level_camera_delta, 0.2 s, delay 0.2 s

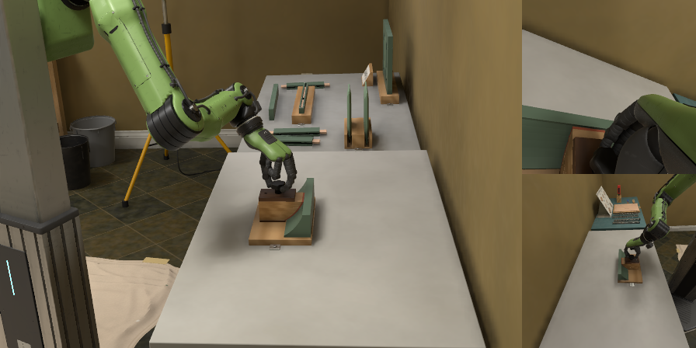R 5 669 1610, 0 100 1, 81 1 -59, 27, tips 14 25 124, 23 68 125, 7 67 125, -10 43 56. Base. Camera 771, -2 37 93, 100 5 0

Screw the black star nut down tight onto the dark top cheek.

R502500499499521500485t503514496i500493498m500494498r500499501 B500500500
